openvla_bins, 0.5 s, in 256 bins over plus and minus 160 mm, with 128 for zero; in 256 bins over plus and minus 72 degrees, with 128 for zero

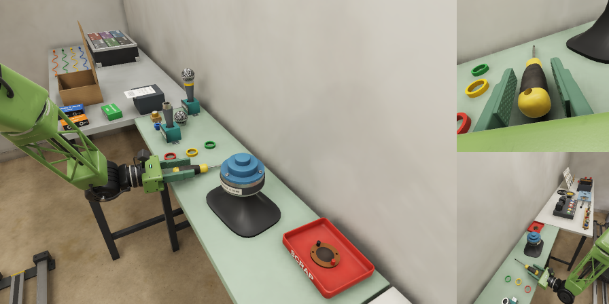R -107 44 828, 95 -14 27, 31 53 -79, 49. Base. Camera 530, -2 -82 -57

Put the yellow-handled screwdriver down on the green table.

109 78 83 114 103 150 255 128 128 128
